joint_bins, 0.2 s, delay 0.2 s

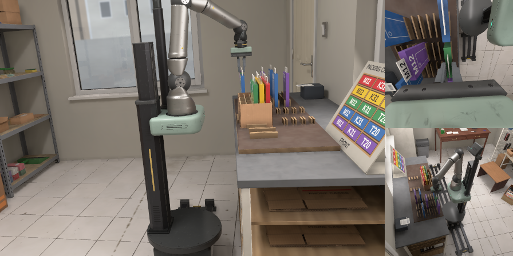R joints -13 1 21 118 0 62 123, 352 209 1065, 0 0 -100, -100 -1 0, 13. Torso joints 497. Base. Camera 317 -1680 1251, -13 96 -25, 99 12 -7

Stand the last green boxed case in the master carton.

128 125 128 123 129 136 127 0 128 128 128 128
